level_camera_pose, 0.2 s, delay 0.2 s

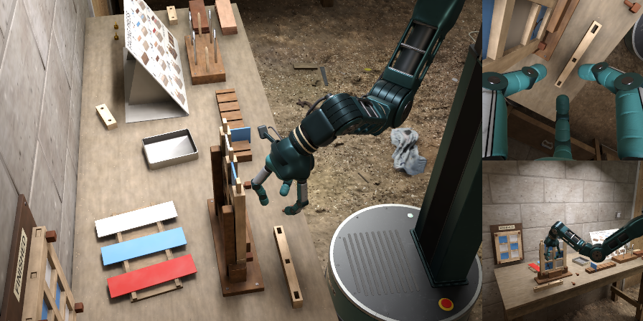R 66 908 818, -17 99 -3, 98 17 13, 44, tips 0 -31 153, 26 15 153, -26 15 152. Base. Camera 1926, -1 70 72, 100 2 0
R517727455483599497598517513044t500500500i500500500m500500500 B500500500

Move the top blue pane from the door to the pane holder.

R508706457478597496596523514044
